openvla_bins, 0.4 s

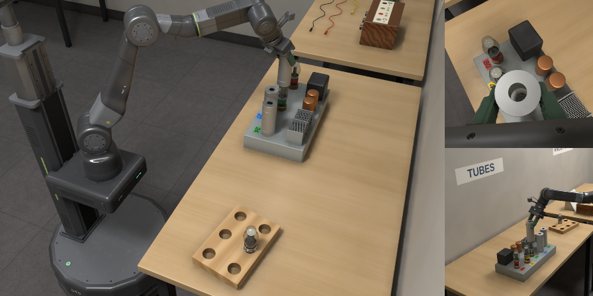R 224 -312 1492, 45 37 82, 64 50 -58, 48. Base. Camera 1029, -1 -75 -66

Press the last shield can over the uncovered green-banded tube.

129 165 160 128 128 128 89 128 128 128
